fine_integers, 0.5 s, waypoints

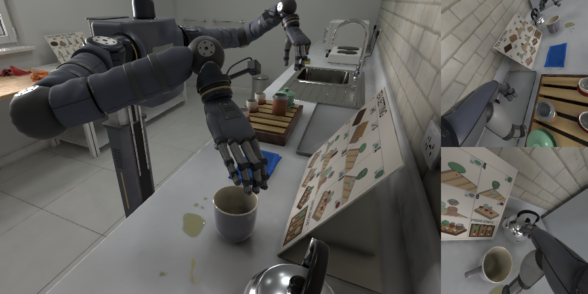R 533 -388 1073, -1 0 -100, 79 -61 -1, 96, tips 15 -32 110, 21 124 112, 4 125 113, -13 125 109, -29 118 92. L 506 284 1142, 0 0 -100, -70 71 0, 62, tips 15 -8 124, 24 -85 126, 6 -85 125, -10 -40 66, -21 -39 59. Base. Camera 681 -808 1364, -35 80 -48, 92 40 0
53296,-38785,107332,-28167,-13803,85,9600,1499,-3246,10999,2102,12444,11170,383,12547,11266,-1265,12540,10936,-2853,11750,9189,50555,28410,114219,11889,-29047,-24,6202,1501,-821,12448,2402,-8537,12566,615,-8508,12512,-1020,-3981,6611,-2135,-3874,5947,0,0,0

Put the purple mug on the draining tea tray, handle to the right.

53233,-38868,102208,-28170,-13803,72,9600,1503,-1975,11899,2098,11315,11961,387,11401,12054,-1261,11410,11725,-2813,11141,9720,50490,28419,114159,11748,-29113,-23,6226,1507,-821,12449,2398,-8584,12558,612,-8526,12515,-1027,-3971,6610,-2086,-3870,5918,1,0,4
